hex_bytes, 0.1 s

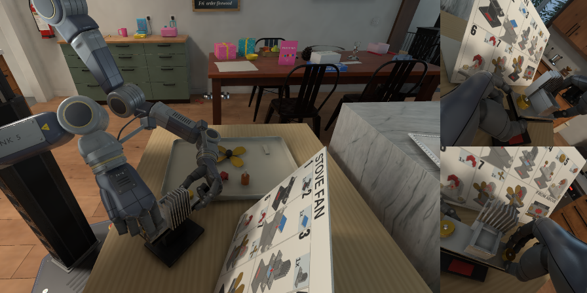R -150 384 286, 0 100 0, 69 0 -72, 19, tips 14 30 125, 24 64 126, 6 63 126, -10 40 64, -21 39 58. L -77 414 383, -60 17 -78, -79 0 61, 28, tips 16 -19 124, 16 -79 125, 7 -45 63, -10 -43 56, -22 -42 51. Base. Camera 497, 0 56 83, 100 1 0

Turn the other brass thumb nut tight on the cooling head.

800800800819800A43E447FD87F7DC8027B87E98007B67DC80280C7F17FC8017F3800800800800800800DC5800800800800800800800800800800800800800800800800800800
